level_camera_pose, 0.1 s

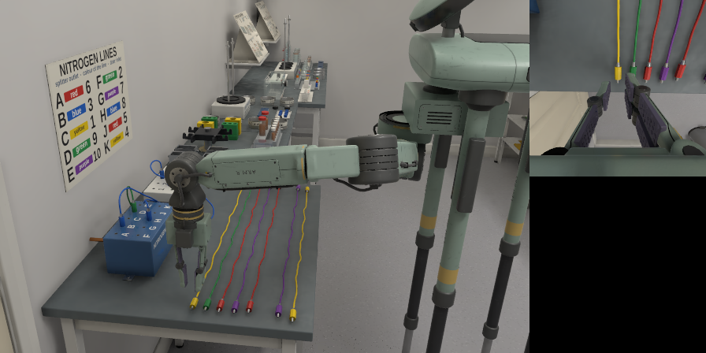R -153 608 884, 0 100 -4, 99 0 -11, 22. Base. Camera 1443, 0 38 92, 100 -1 0
R462652471500600496599500489022 B500500500

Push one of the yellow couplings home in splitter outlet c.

R462654471499600494599500487022
